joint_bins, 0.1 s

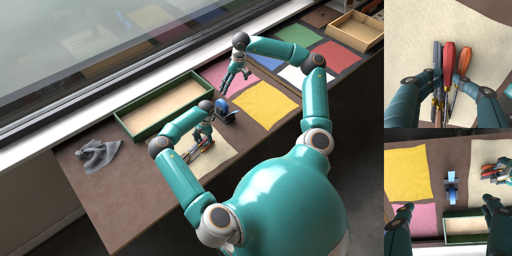R joints 132 77 -85 89 -70 99 131, 543 -274 250, 0 0 -100, 0 100 0, 126, tips 0 -75 146, 12 74 147, -12 74 147. L joints 119 28 -87 81 -85 85 -89, 492 -42 32, -3 10 -99, -98 -21 1, 14, tips 0 16 145, 12 -16 146, -12 -15 146. Torso joints 370. Base. Camera -69 425 1119, 49 -35 -80, -61 -79 -2

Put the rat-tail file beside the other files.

128 128 128 128 128 128 128 255 128 128 128 128 128 128 128 128 128 128 128 128 128 128 128 128 24 128 130 129 128 125 129 128 125 129 128 128 128 128
